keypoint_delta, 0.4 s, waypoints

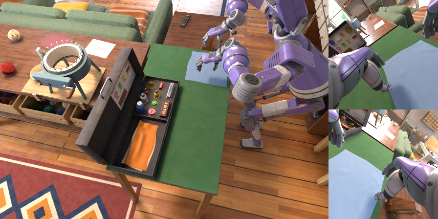R 248 996 1092, -1 100 -4, -97 0 26, 62, tips 15 8 125, 21 85 125, 4 85 125, -12 86 122. L 201 995 917, 0 100 5, 97 1 -26, 62, tips 15 -8 124, 21 -85 125, 4 -86 125, -13 -86 122. Base. Camera 1096, -4 84 54, 100 4 0

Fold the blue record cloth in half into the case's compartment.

R500543501504501498496501500t500500500i500500500m500500500r500499500 L501544501503499499495499501t500500500i500500500m500500500r500500500
